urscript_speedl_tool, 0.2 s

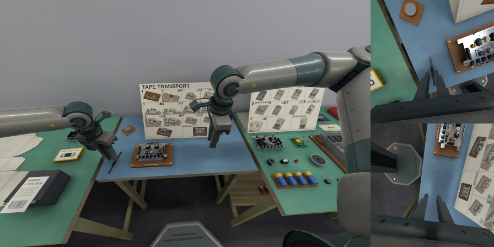R 109 410 312, 0 100 0, -6 0 100, 28. L -343 519 302, 0 100 0, 99 0 -15, 18. Base. Camera 559, 0 70 71, 100 0 0

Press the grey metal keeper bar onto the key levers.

speedl(in_tool([-0.015, 0.002, 0.054, -0.02, -0.02, 0.00]), a=5) # right
rq_move(193) # right
speedl(in_tool([-0.001, -0.003, 0.010, 0.00, 0.00, 0.00]), a=5) # left
rq_move(219) # left
set_base([0.000, 0.000, 0.00])
